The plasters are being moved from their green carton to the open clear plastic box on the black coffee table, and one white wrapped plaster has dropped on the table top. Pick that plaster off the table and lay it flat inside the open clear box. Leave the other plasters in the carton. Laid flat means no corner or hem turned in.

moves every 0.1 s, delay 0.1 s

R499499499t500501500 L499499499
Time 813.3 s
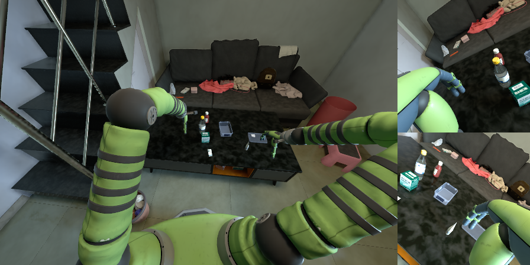C548 R602671375500600500488500599118t515472641i523610644m506610644e608544286 L471662414500600500512500401118t515527641i523390644m506390644e457552311

R494500501t500506502i500494500m500494500
R487503505t500511502i500488500m500488500
R474507512t500511504i500488500m500488500
R462511518t500510501i500489500m500488500
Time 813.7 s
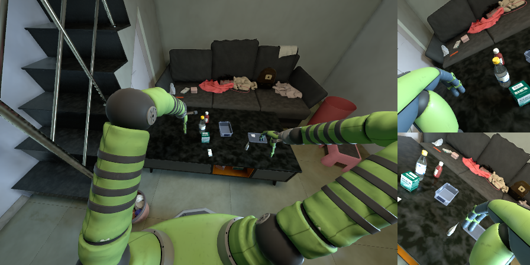C548 R599672377500600500488500599102t515482644i523599644m506599644e608545288 L471662414500600500512500401118t515527641i523390644m506390644e457552312

R451513523t500506502i500499500m500501500
R447514524t500511501i500495501m500499500 L500499499
R445515525t500497498i500497500m500497500e501520538
R446515526t500496500e500523540
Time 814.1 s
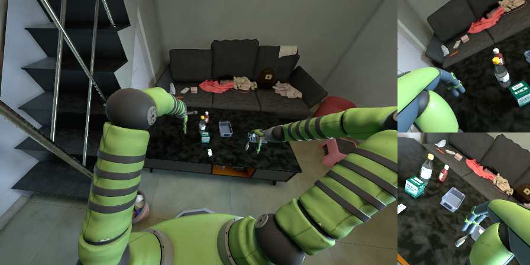C548 R581678385500600499488501599088t515490647i523592644m506595644e608551300 L471662414500600500512500401118t515527641i523390644m506390644e457551311

R445515526t500499496e497525542
R446515526t500510501i500495500m500498500e493525542
R445515525t500518502i499489499m500495499e489526543
R446515526t500501500i500499500m500499500e485527543
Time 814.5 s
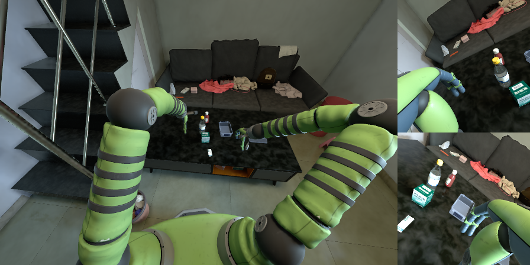C548 R561684394500600499488501599077t515496646i523586644m506591644e605560315 L471662414500600500512500401118t515527641i523390644m506390644e458552311

R445516526500501500500t500494497i500506500m500502500e482528543
R446517526e479530543
R447520525e477533542
R450525524e476536541
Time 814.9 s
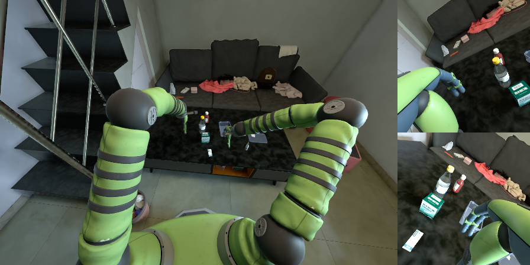C548 R542690404500600499489501599087t515490643i523592644m506592643e598570330 L471662414500600500512500401118t515527641i523390644m506390644e458551311

R454532522e476540539
R458538520e476545538
R464545516e478548534
R470550513e482551530
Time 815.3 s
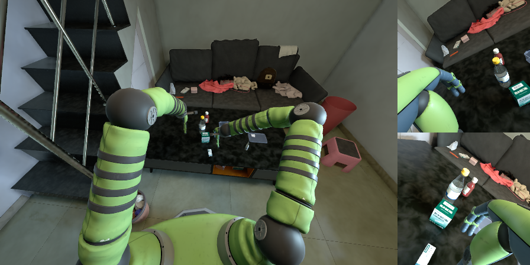C548 R526704411500600499489501599087t515490643i523592644m506592643e589585344 L471662414500600500512500401118t515527641i523390644m506390644e458551311

R479553509500500500500e485552525
R485553507e489550520
R492546504e491544515
R496536502
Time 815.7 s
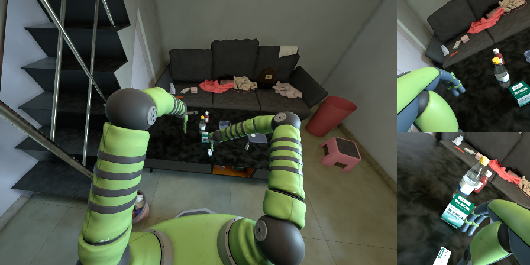C548 R523719415500600498490502599087t515490643i523592644m506592643e587599352 L474659415500600500511500401118t515527641i523390644m506390644e460548312

R499522500
R499510499
hold
hold
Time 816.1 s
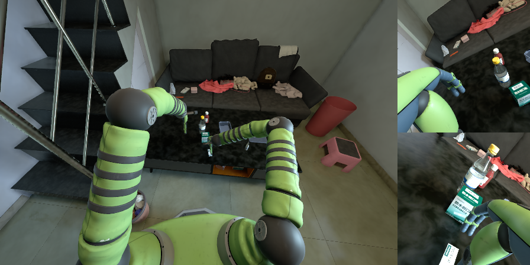C548 R519729414500600498489502599087t515490643i523592644m506592643e584607353 L471662414500600500512500401118t515527641i523390644m506390644e458551311

hold
hold
hold
R500498499
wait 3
R499506499t500503500i500497500m500497500
R499515499500501500500t500503501i500498500m500499500
R499522499t500510503i500492500m500496500
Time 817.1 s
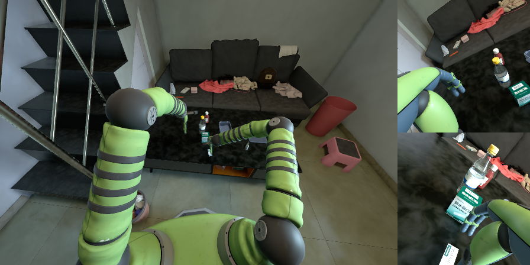C548 R519730414500600498489502599084t515492643i523590644m506591643e583609353 L471662414500600500512500401118t515527641i523390644m506390644e458551311

R500524499t500501500i500499500m500499500
R499522499500501500500t500508502i500495500m500496500e498522503
R499518499t500497499i500502500m500499500e499519502
R499512500e500514501
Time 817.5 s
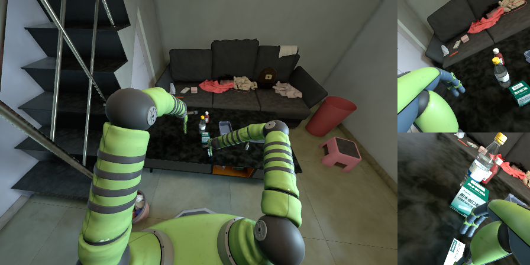C548 R519738414500600498491502600073t515498645i523585644m506588644e583616354 L471662414500600500512500401118t515527641i523390644m506390644e458551311

R500508499
R500504500
hold
hold
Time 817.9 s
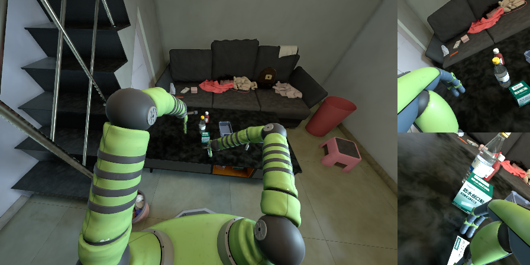C548 R519741414500600499491501600078t515494644i523587643m506588643e583618354 L471662414500600500512500401118t515527641i523390644m506390644e458551311

hold
R500500498t500502500i501497500m500498500
R500499498t500507501i501492500m500492500
Rt500511502i500488501m500488501
R500499498499500499500t500512502i500488501m500488501
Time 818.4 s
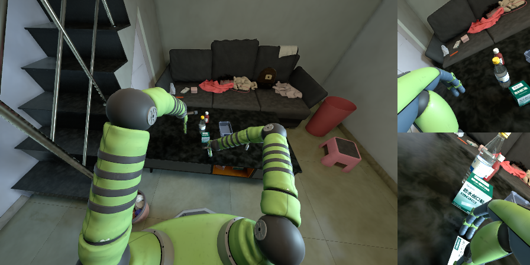C548 R519741414500600499491501600064t515500645i523579644m506580644e583618354 L471662414500600500512500401118t515527641i523390644m506390644e458551311

Rt500507501i500494500m500494500
Rt500504501m500499499
R499499499499500500500t500505501i499497499m500498499
R499499500498500500500t500505501
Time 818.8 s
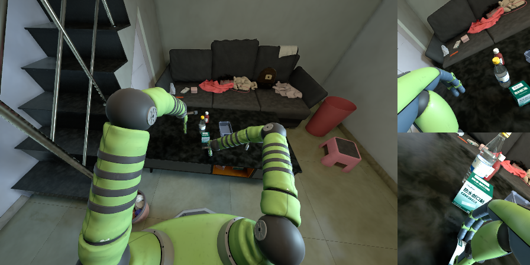C548 R519741414500600498491502600052t515507646i523573644m506574643e582617354 L471662414500600500512500401118t515527641i523390644m506390644e458551311

hold
R500499500t500504500i500498500
Rm500499500
R500498499499500500500t500503500i500498500m500498500
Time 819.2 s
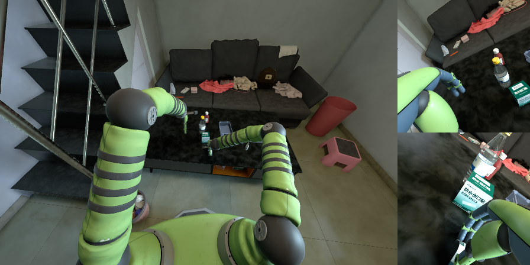C548 R519741414500600496491504600045t515511646i523570643m506572643e581617355 L471662414500600500512500401118t515527641i523390644m506390644e458551311

Rt500504501i500497500m500497500
R499498500499500500500
R500499500499500500500t500503500i500497500m500498500
Rt500501500i500499500
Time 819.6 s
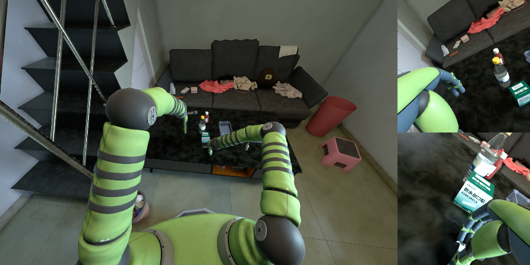C548 R519740413500600494491506599038t515515647i523567643m506569643e581616355 L471662414500600500512500401118t515527641i523390644m506390644e458551311

R500497500
R499495499m500499500
R499491499t500499499
R500487499
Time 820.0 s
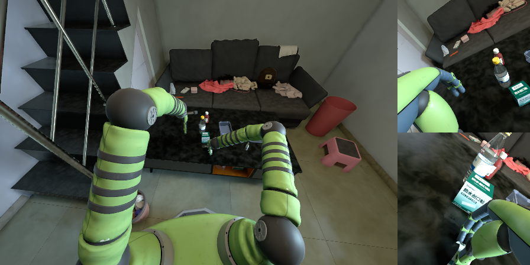C548 R519739414500600494491506599037t515515647i523567643m506568643e581615355 L471662414500600500512500401118t515527641i523390644m506390644e458551311

R500480500
R500475500m500499500e502481497
R499473500i501499500e501481497
R500475499t500499500e501482497
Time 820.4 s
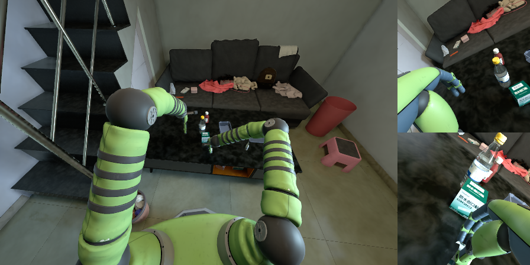C548 R519732414500600494491506599036t515515646i523566643m506567643e581608354 L471662414500600500512500401118t515527641i523390644m506390644e458551311

R499483499499500500500e500488498
hold
R499498499
hold
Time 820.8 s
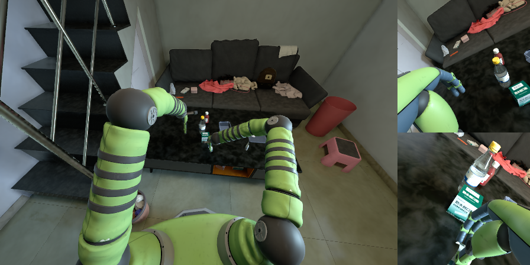C548 R519728413500600493491507599037t515514646i524566643m506567643e582605353 L471662414500600500512500401118t515527641i523390644m506390644e458551311

hold
R500490500
R502479502501500499500
R507466510503500499500
R513460520504501500500
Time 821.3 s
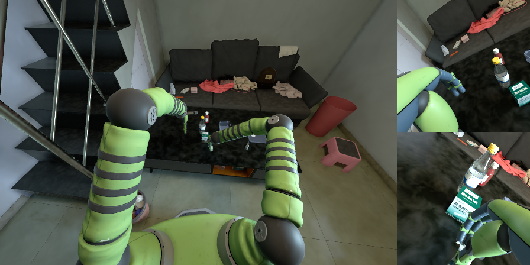C548 R519723414501600494491506599037t515514646i524566643m506567643e582600352 L471662414500600500512500401118t515527641i523390644m506390644e458551311

R522466534505501500500e507484493
R528478544505502500500e506497497
R532491550505502500500e504509501
R532496552505502500500e500514504
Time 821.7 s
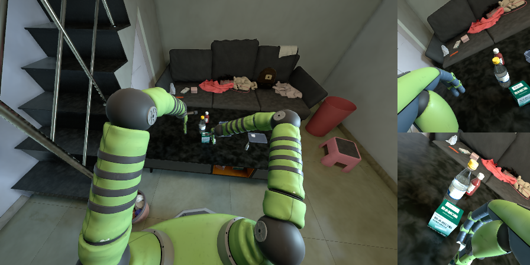C548 R527713427501600500493500600037t515514646i524566643m506567643e584597350 L471662414500600500512500401118t515527641i523390644m506390644e458551311

R532498552506501500500e499518505
R532499552506501500500e497521506
R533498552506501500500e495523507
R532498552506501500500e492526508
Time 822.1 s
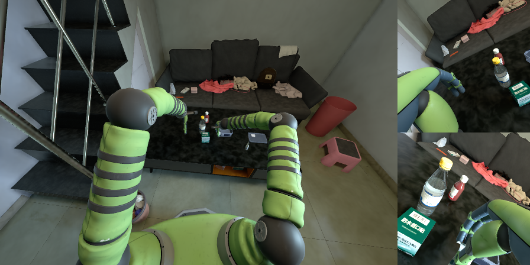C548 R539713447500600506494494600037t515514646i524566643m506567643e583603352 L471662414500600500512500401118t515527641i523390644m506390644e458551311

R533499552506501500500e491531508
R532502551506501500500e490539508
R528515545e488555509
R522529537503501499500e483566507
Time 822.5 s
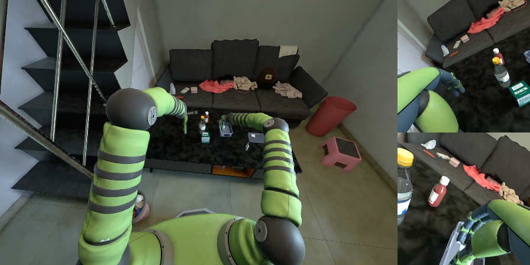C548 R550713466500599512495488599037t515514646i524566643m506567643e580616355 L471662414500600500512500401118t515527641i523390644m506390644e458552311

R513543522
R507546509
R502544501
R500536499
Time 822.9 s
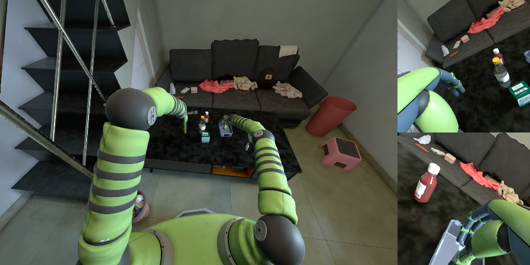C548 R555728473501599513496487599037t515514646i524566643m506567643e574637356 L471662414500600500512500401118t515527641i523390644m506390644e458551311

R499525499
R499517499
hold
R499503499
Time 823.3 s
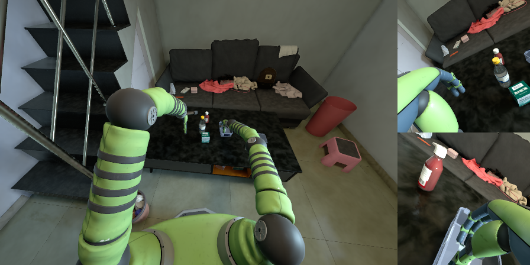C548 R555737474501599514496486599037t515514646i524566643m506567643e570646355 L471662414500600500512500401118t515527641i523390644m506390644e458551311

hold
hold
hold
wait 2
R500498498
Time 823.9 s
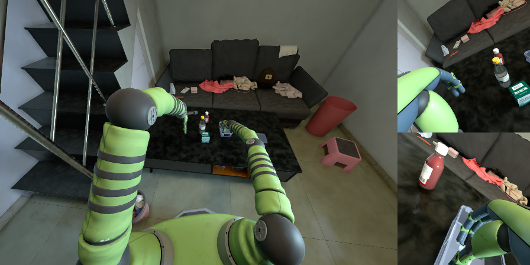C548 R555738474501599514496486599037t515514646i524566643m506567643e569646355 L471662414500600500512500401118t515527641i523390644m506390644e458551311

R499498497
hold
hold
hold
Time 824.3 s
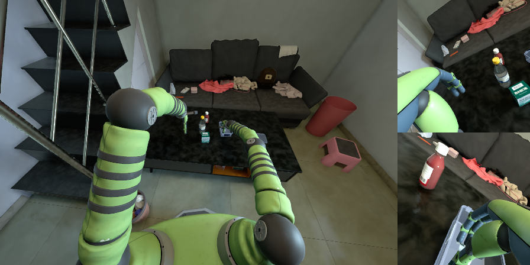C548 R555738473501599514496486599037t515514646i524566643m506567643e570645355 L471662414500600500512500401118t515527641i523390644m506390644e458551311

hold
R500498499i500501500
Rt500496500i500505501m500504501
Rt500492499i500509500m500508500
Rt500492499i500509500m500509500
hold
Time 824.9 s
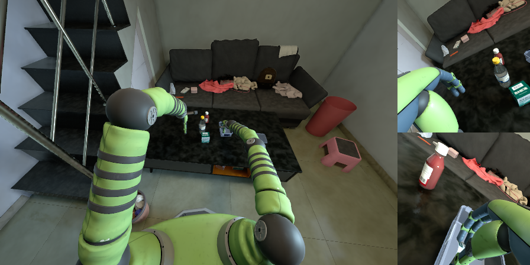C548 R555738474501599514496486599049t515509646i524573644m506573643e570645355 L471662414500600500512500401118t515527641i523390644m506390644e458551311

hold
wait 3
R499497498
hold
hold
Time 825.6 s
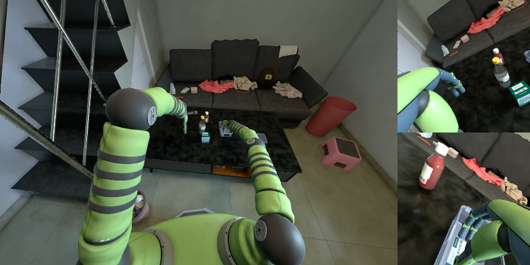C548 R555738473501599514496486599055t515506646i524576644m506577643e570645355 L471662414500600500512500401118t515527641i523390644m506390644e458551311

R499496498
R499492498
R500484499
R500475499
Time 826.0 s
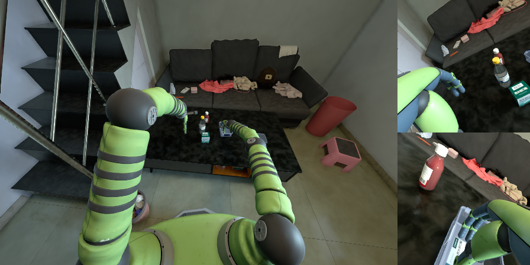C548 R555736473501599514496486599055t515506646i524576644m506577643e571642355 L471662414500600500512500401118t515527641i523390644m506390644e458551311

R500464498
R499455497
R500449493
R499449488
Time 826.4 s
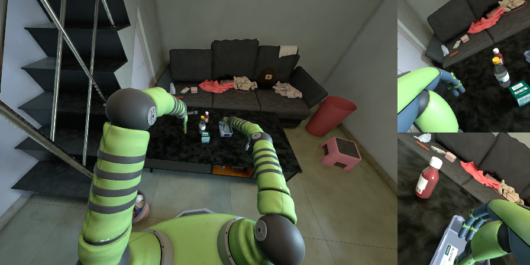C548 R555724473501599514496486599055t515506646i524576644m506577643e577628356 L471662414500600500512500401118t515527641i523390644m506390644e458551311

R500456483
R500466482
R500479486
R500489492
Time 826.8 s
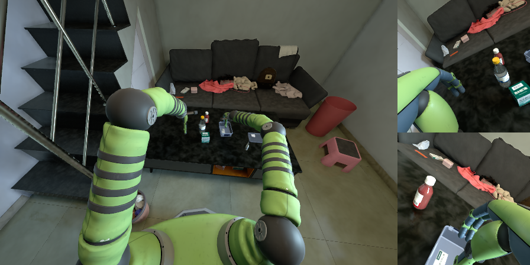C548 R555709468501599514496486599055t515506646i524576644m506577643e582612354 L471662414500600500512500401118t515527641i523390644m506390644e458551311

hold
hold
hold
hold
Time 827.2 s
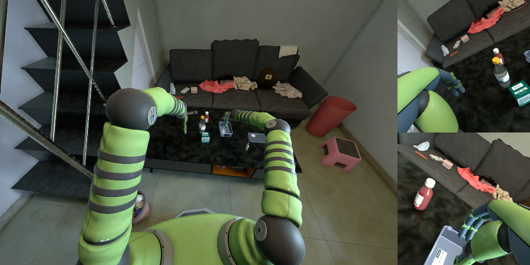C548 R555708467501599514496486599055t515506646i524576644m506577643e583611353 L471662414500600500512500401118t515527641i523390644m506390644e458551311

hold
hold
hold
hold
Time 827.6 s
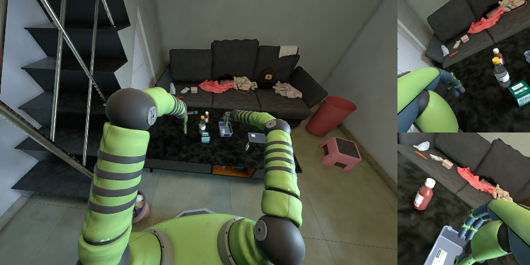C548 R555708467501599514496486599055t515506646i524576644m506577643e583611353 L471662414500600500512500401118t515527641i523390644m506390644e458551311

hold
hold
hold
hold
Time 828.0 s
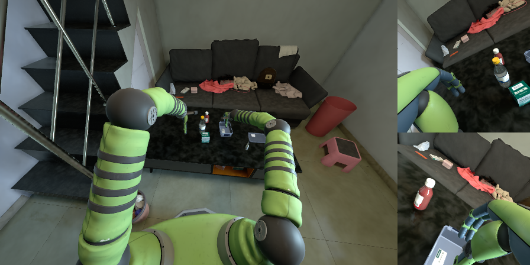C548 R555708467501599514496486599055t515506646i524576644m506577643e583611353 L471662414500600500512500401118t515527641i523390644m506390644e458551311

done
